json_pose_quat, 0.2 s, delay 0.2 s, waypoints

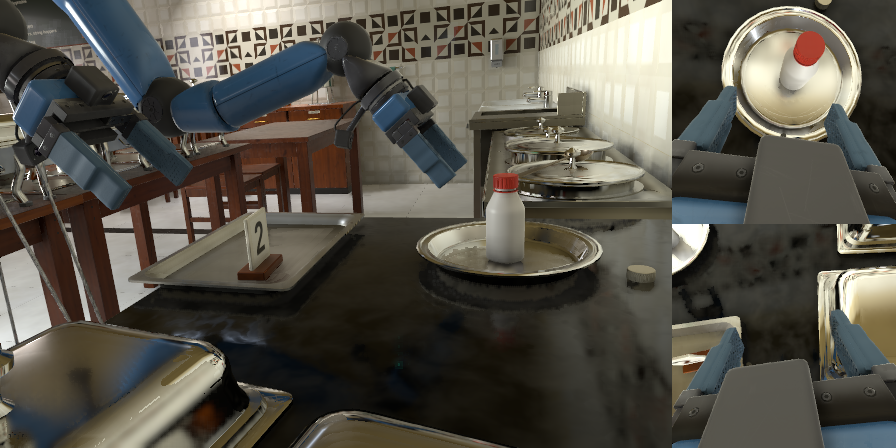R 462 -136 178, 72 1 -70, 1 -100 0, 94. L 724 175 127, 64 -5 -77, -8 -100 0, 94. Camera 794 -576 259, -30 92 -26, 96 29 -7
{"right": {"position": [0.462, -0.136, 0.178], "rotation": [0.003, -0.921, -0.004, -0.390], "gripper": 0.094}, "left": {"position": [0.724, 0.175, 0.127], "rotation": [0.012, 0.940, -0.038, 0.339], "gripper": 0.094}}

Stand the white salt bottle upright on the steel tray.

{"right": {"position": [0.462, -0.140, 0.179], "rotation": [-0.001, -0.919, -0.005, -0.395]}, "left": {"position": [0.746, 0.156, 0.131], "rotation": [0.019, 0.925, -0.041, 0.377]}}
